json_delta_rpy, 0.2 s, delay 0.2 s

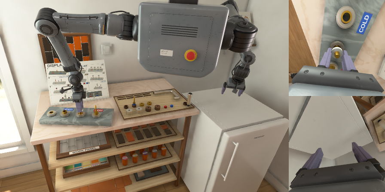R 389 -359 188, 47 0 -88, 0 100 0, 94. L 74 565 87, 0 0 -100, 96 29 0, 35. Base. Camera -861 -42 766, 86 18 -48, 23 -97 4

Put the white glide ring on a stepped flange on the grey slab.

{"left": {"position": {"x": 0.2, "y": -0.1, "z": -4.5}, "grip": 0.26}}
